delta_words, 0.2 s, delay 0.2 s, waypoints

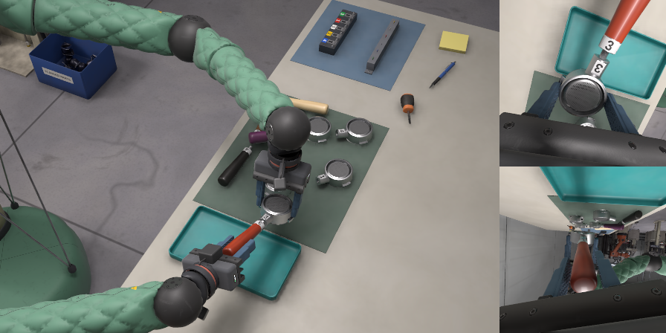R -59 1128 744, 51 33 80, -86 29 42, 39. L 21 1165 867, -11 98 -17, -93 -4 37, 69. Camera 1291, -3 77 64, 100 3 0

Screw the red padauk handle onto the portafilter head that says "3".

R up 1 away 1 tipnear 27 ccw 18 tipright 42 L up 2 tipaway 0 close 10
